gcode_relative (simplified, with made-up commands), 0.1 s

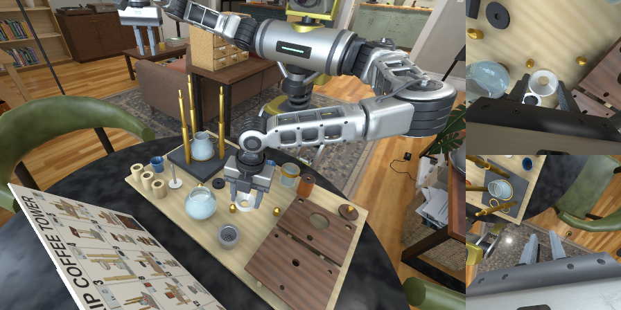R 385 -369 1103, 0 0 -100, 65 -76 0, 24. L 481 121 843, 0 0 -100, -34 94 0, 54. Base. Camera 792 312 1296, -61 -47 -64, -64 77 4

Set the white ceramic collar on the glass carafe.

T2 G91 G1 X-8.6 Y-17.5 Z18.3 A-0.4 B0.0 C-9.0 S46.2
